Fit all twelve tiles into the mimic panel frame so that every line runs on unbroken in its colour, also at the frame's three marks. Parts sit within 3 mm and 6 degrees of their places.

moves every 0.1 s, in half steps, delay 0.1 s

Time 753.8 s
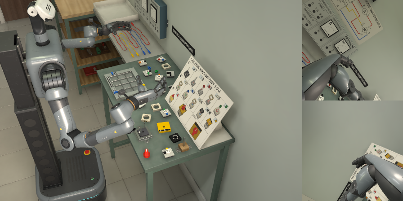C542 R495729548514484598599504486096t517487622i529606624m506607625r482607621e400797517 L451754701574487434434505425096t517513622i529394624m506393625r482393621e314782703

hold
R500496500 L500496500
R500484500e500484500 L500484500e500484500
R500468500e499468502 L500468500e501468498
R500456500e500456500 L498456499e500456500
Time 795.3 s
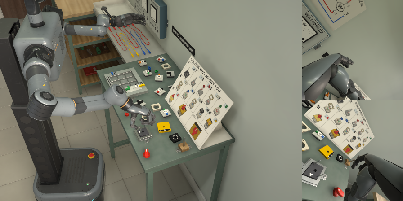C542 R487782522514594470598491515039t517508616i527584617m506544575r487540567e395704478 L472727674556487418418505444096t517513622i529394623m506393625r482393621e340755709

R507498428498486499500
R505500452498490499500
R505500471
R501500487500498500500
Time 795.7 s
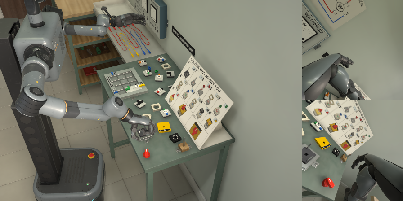C542 R489781508517594470596490524039t517508616i527584617m506544575r487540567e388697477 L472727674556487418418505444096t517513622i529394623m506393625r482393621e340755709

hold
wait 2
Lm500501500
Lm500515500r501508501
Lm500547486r503537497
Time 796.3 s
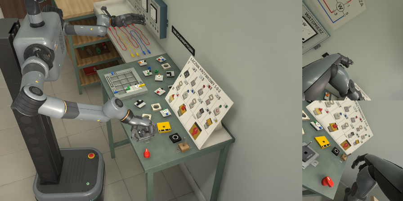C542 R489781507517594470596490525039t517508616i527584617m506544575r487540567e387697477 L472727674556487418418505443096t517513622i529394623m506394625r482393621e340755709

Li500501500m500556466r505563472
Lm500544454r504557453
Lm500520463r502530451
Lr500507470
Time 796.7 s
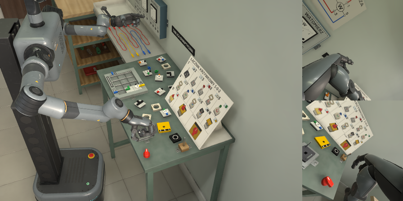C542 R489781507517594470596490525039t517508616i527584617m506544575r487540567e387697477 L472727674556487418418505443072t517513622i529395624m506453587r487458587e340755709

Lr500499489
Lr500500496
hold
L504502500503500499500
L512506499507498499500
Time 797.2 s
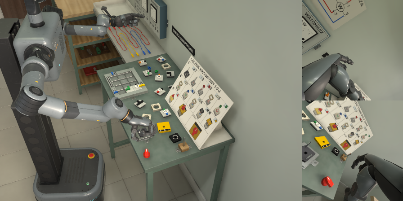C542 R489781507517594470596490525039t517508616i527584617m506544575r487540567e387697477 L472727674556487418418505443071t517513622i529395624m506456575r487460567e340755709

L519512498512496499500
L525518494518494499500
L533522491522494499500
L541528488527494499500e538514500
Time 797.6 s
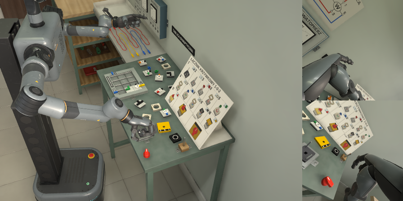C542 R489781507517594470596490525039t517508616i527584617m506544575r487540567e387697477 L477730673558495419420511442071t517513622i529395624m506456575r487460567e346757709

L545532483533496500500e545516499
L550538477539496502500e551516499
L554542470545498503500e558514498
L554544463549500503500e563512496
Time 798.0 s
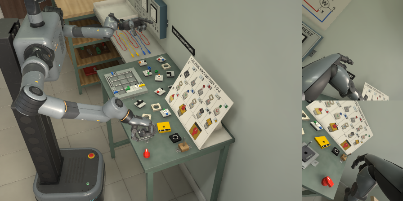C542 R489782507517594470596490525039t517508616i527584617m506544575r487540567e387697477 L486737670560513421421524443071t517513622i529395624m506456575r487460567e353760709

L555548457554504503500e568510496
L553550452558510503500e571506495
L550550448563514503500e573502494
L546550444565518502500e576498493
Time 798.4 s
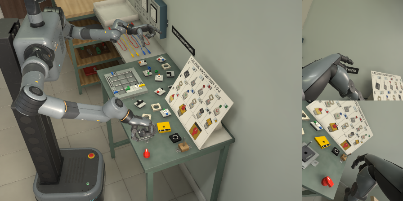C542 R489781507517594470596490525039t517508616i527584617m506544575r487540567e387697477 L498749661557544431419542460071t517513622i529395624m506456575r487460567e368762708

L540548442567524502500e577494491
L535544443568528501500e576488489
L530540445569532499500e574484488
L524536449567534498500e571482489
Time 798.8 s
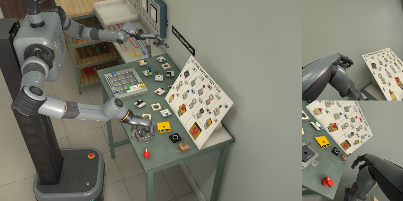C542 R489781507517594470596490525039t517508616i527584617m506544575r487540567e387697477 L508762648545578455414552504071t517513622i529395624m506456575r487460567e389760705

L519530454565536497500e568478487
L517524459562538495500e561476487
L512520464557538496500e557476487
L509516471553538496500e550476488
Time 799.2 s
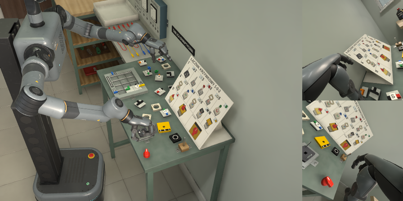C542 R489781507517594470596490525039t517508616i527584617m506544575r487540567e387697477 L512768640538590482421542545071t517513622i529395624m506456575r487460567e399756703

L506510477546536495500e543476487
L505506480539532496500e538476489
L504506486534526498500e531480490
L504502491528522497500e526484492
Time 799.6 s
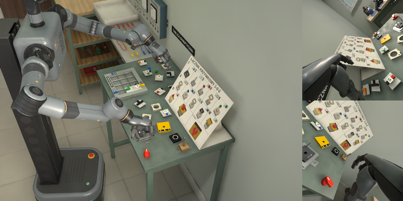C542 R489781507517594470596490525039t517508616i527584617m506544575r487540567e387697477 L514771635539592504439523576071t517513622i529395624m506456575r487460567e409751701

L503502493519518498500e518488495
L502500496512510499500
R500498500 L499500497504504500500
L500498500
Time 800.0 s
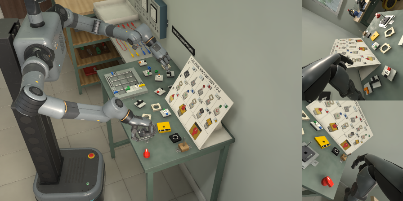C542 R489782507517594470596490525039t517508616i527584617m506544575r487540567e387697477 L515772634542590514450510586071t517513622i529395624m506456575r487460567e413748699

L500498500500500500500
hold
L500500500
L503500503t500495502i499510502
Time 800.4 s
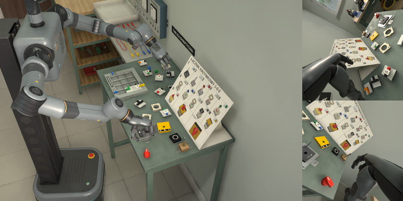C542 R489781507517594470596490525039t517508616i527584617m506544575r487540567e387697477 L515772633542590514450510586071t517513622i529395624m506456575r487460567e414748699

L511498510t500489502i499516500
L527500522i499515498
L546506534t500490500i499512492
L561520544t500491496i499511486
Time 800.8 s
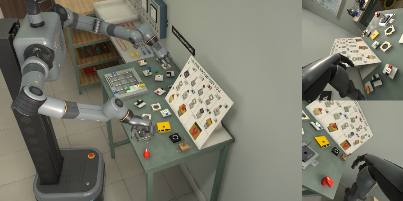C542 R489781507517594470596490525039t517508616i527584617m506544575r487540567e387697477 L517772636542590514450510586054t517504624i528410624m506456575r487460567e415747699

L573536552t500490491i499511487
L574554550t500487486i499511492
L566572539t500488487i500504497
L554586512t500489491i500503499
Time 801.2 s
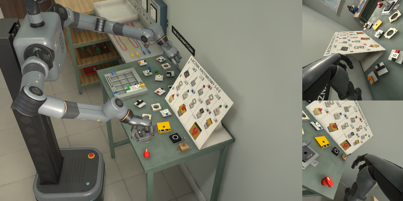C542 R489781507517594470596490525039t517508616i527584617m506544575r487540567e387697477 L532779646541590514450510586034t517491616i527424610m506456575r487460567e420744695

L542594480t500499501i500504499m500500499r500500499
L529588465t501491498i499512496m500500497r500500498
L517578468t500498499i500502500m500500499r500499500
L507560481t501488495i500506498m500500498r500500498
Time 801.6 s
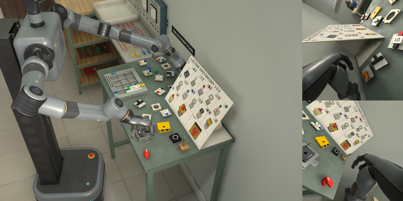C542 R489781507517594470596490525039t517508616i527584617m506544575r487540567e387697477 L542801644541590513450510586019t518480609i526433607m506456574r487460566e428746679

L502540492t500501499i501494502m500500502r500500501
L500522500
Lt499505501
hold
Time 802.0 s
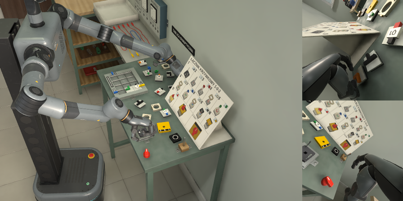C542 R489781507517594470596490525039t517508616i527584617m506544575r487540567e387697477 L543808642541590514450510586019t518478607i526429608m506456575r487460566e429746676

hold
hold
L500504500500498500500
L501508503
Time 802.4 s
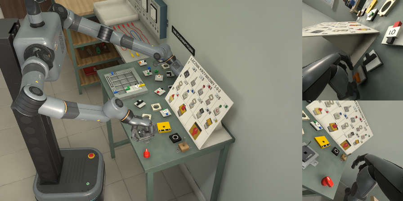C542 R489781507517594470596490525039t517508616i527584617m506544575r487540567e387697477 L543808642542590514450510586021t517479607i526428609m506456575r487460567e428747676

L499514502
L500518500
L501516498
L501510498
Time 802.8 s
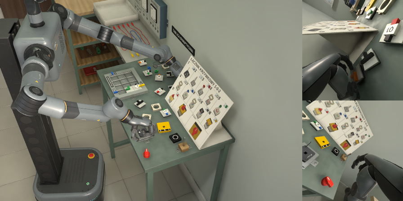C542 R489781507517594470596490525039t517508616i527584617m506544575r487540567e387697477 L543812642541590514449510586021t517479607i526428609m506456575r487460567e429747674

hold
hold
Lt500498500i500502500
Lt500495500i499505500
hold
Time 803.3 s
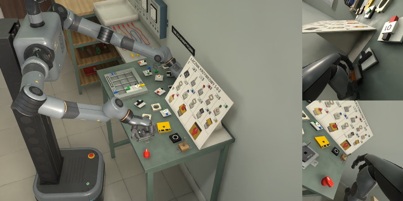C542 R489781507517594470596490525039t517508616i527584617m506544575r487540567e387697477 L543813642541590514449510586020t517479607i526429609m506456575r487460567e429747673

Li499504500
Lt500498500i499504500
Lt500503500i499504500
Lt500501500i500501500m500500499
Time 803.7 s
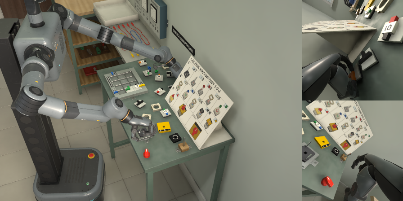C542 R489781507517594470596490525039t517508616i527584617m506544575r487540567e387697477 L543813642541590514449510586013t517475608i526434609m506456575r487460567e429747673

Lt501498499i500502499m500500498r500500498
Lt501494498i500503498m500500497r500500497
Lm500500497
Lt500494498i499506498m500500497r500500497
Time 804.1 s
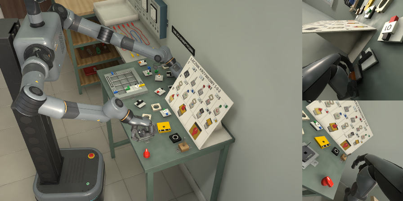C542 R489781507517594470596490525039t517508616i527584617m506544575r487540567e387697477 L543813642541590514449510586012t517475607i526435608m506456573r487460564e429747673

Lt500495499m500500497r500500497
Lm500500497
Lt501495499m500500497r500500497
Lm500500497
hold
L499492502m500500497r500499498
